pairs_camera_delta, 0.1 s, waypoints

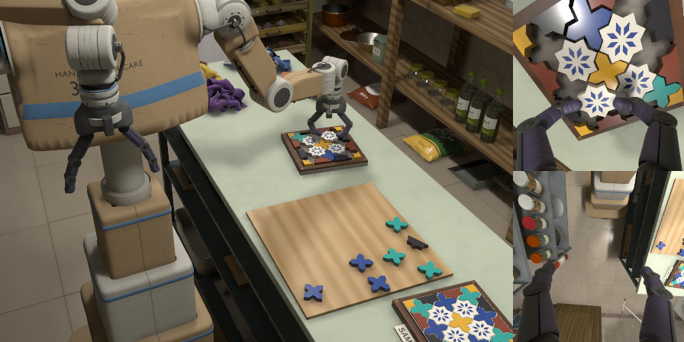R -247 7 1037, 0 82 58, 91 -24 34, 126, tips 0 -74 146, 0 74 147. L 229 -109 1906, 0 82 57, -99 -8 12, 42, tips 0 28 131, 0 -30 131. Base. Camera 1843, 0 -82 -58

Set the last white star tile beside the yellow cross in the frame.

R: position x=+0 y=+0 z=+0 | L: position x=-1 y=+5 z=+3 grip=-15 thumb thumb_x=+0 thumb_y=-7 thumb_z=-3 index index_x=+0 index_y=+12 index_z=-5 | base forward=+0 left=+0 turn_left=+0.0
